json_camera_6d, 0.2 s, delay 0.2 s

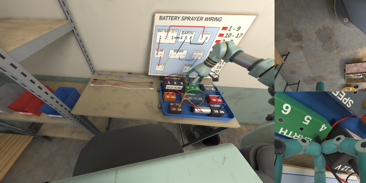R 362 -61 635, -30 62 72, -95 -19 -23, 2, tips 0 -7 130, 8 5 132, -9 4 132. L -411 92 189, 0 64 77, 98 -13 11, 142, tips 0 82 147, 71 -41 147, -71 -41 147. Base. Head -10 50. Camera 530, 0 -64 -77
{"right": {"position": [0.362, -0.061, 0.635], "rotation": [0.006, 0.757, -0.653, -0.954, -0.191, -0.231], "gripper": 0.002, "thumb": [0.000, -0.007, 0.130], "index": [0.008, 0.005, 0.132], "middle": [-0.009, 0.004, 0.132]}, "left": {"position": [-0.411, 0.092, 0.189], "rotation": [-0.173, -0.756, 0.632, 0.985, -0.132, 0.111], "gripper": 0.142, "thumb": [0.000, 0.082, 0.147], "index": [0.071, -0.041, 0.147], "middle": [-0.071, -0.041, 0.147]}, "base": [0.000, 0.000, 0.000], "head": [-0.173, 0.874]}

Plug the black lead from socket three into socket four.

{"right": {"position": [0.362, -0.057, 0.639], "rotation": [-0.004, 0.766, -0.643, -1.000, -0.013, -0.010], "gripper": 0.000, "thumb": [0.000, -0.005, 0.129], "index": [0.001, 0.000, 0.127], "middle": [-0.001, 0.000, 0.127]}, "left": {"position": [-0.411, 0.091, 0.190], "rotation": [-0.173, -0.755, 0.633, 0.985, -0.132, 0.112], "gripper": 0.142, "thumb": [0.000, 0.082, 0.147], "index": [0.071, -0.041, 0.147], "middle": [-0.071, -0.041, 0.147]}, "base": [0.000, 0.000, 0.000], "head": [-0.173, 0.874]}
